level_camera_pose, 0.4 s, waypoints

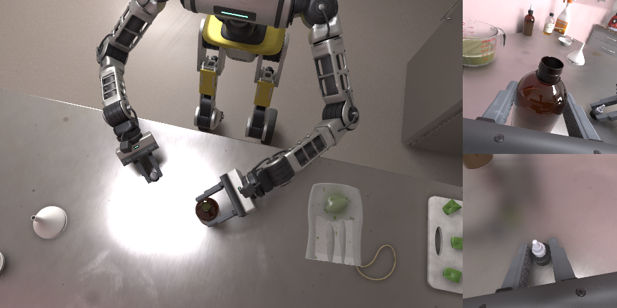R -227 995 260, 41 60 -69, -86 0 -51, 27. L -60 876 138, -86 30 -41, -43 0 90, 60. Camera 1015, 0 95 31, 100 0 0
R443749315541560431414500449027 L485719284414530459457500590060

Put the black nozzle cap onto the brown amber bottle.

R445741316541560431414500449015 L485719291414529458457500590046
